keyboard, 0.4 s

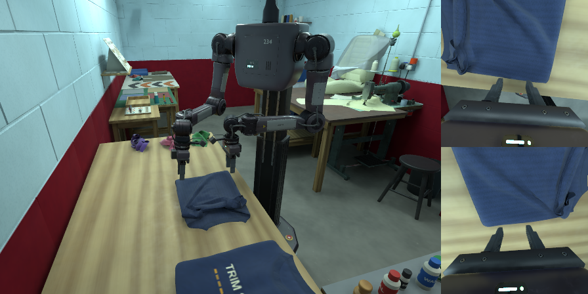R -172 557 914, -9 99 -12, 29 -9 -95, 49. L 45 558 977, -1 100 -5, -28 5 96, 49. Base. Camera 1463, 0 42 91, 100 0 0

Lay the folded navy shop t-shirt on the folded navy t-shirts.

R> a17 f10 w45 l4 L> a15 f10 w48 k3 l2
